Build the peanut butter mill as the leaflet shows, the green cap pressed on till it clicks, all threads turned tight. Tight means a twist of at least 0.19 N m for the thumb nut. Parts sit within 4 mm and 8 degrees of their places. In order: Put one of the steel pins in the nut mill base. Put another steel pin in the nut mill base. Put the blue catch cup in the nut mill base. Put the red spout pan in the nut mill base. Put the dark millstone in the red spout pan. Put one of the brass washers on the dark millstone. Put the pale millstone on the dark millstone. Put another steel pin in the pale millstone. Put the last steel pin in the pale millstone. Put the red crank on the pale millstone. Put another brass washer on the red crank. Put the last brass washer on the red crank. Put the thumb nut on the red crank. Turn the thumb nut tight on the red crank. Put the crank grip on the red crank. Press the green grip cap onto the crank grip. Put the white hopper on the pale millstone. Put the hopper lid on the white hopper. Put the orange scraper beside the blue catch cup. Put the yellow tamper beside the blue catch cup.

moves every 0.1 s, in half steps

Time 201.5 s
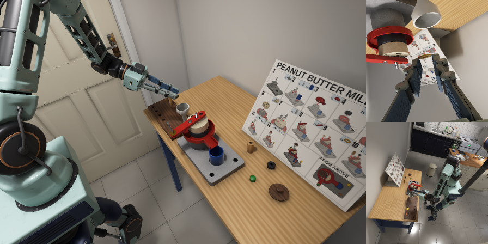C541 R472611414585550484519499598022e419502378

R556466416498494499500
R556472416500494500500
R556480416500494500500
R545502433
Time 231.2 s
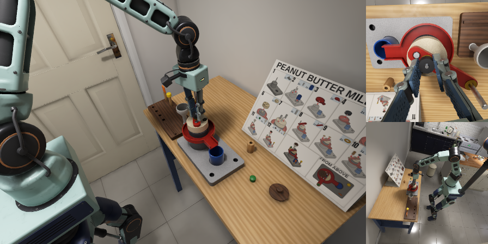C541 R492619389501600501438500578025e424496368

R501502498500554500500
hold
hold
R500502500499500502510
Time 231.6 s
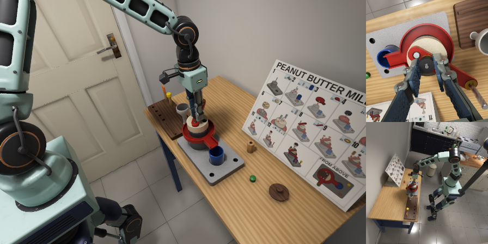C541 R492619389500600501450500586024e423497370

hold
R500502500500500500500
hold
hold
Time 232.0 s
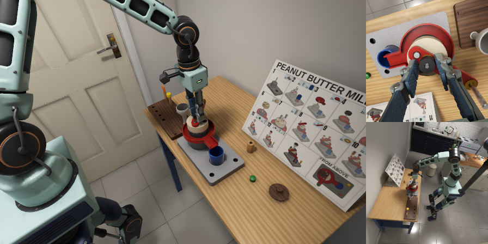C541 R492619389500600500450500587034e423497370

R500496500500490500500
R498488499500476500500
R500488500500444500500
R500494500500410500500
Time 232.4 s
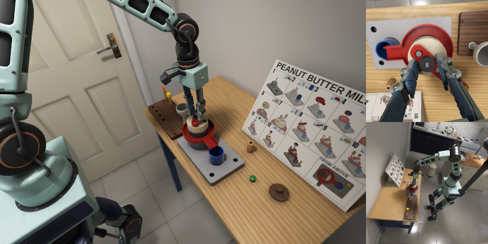C541 R492617389500600500426500567035e423496368

R502498501500390500500
R500500500500386500500
R500500500500386500500
R500500500500386500500
